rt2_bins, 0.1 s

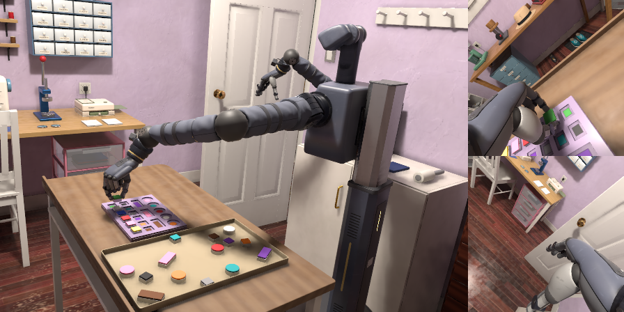R 541 -184 313, 0 0 -100, 100 0 0, 96, tips 15 -12 123, 21 106 124, 4 106 125, -13 107 122, -28 104 102. L 425 721 63, 0 0 -100, -25 -97 0, 12, tips 15 -28 124, 15 -64 125, 7 -45 62, -10 -43 56, -22 -42 51. Camera -649 1389 616, 63 -72 -30, -73 -67 8

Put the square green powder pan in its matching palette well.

0 128 128 128 128 128 128 0 128 128 128 128 128 128 128 128 128 128 128 128 128 128 128 133 128 126 128 128 128 255 128 128 128 128 128 128 128 128 128 128 128 128 128 128 128
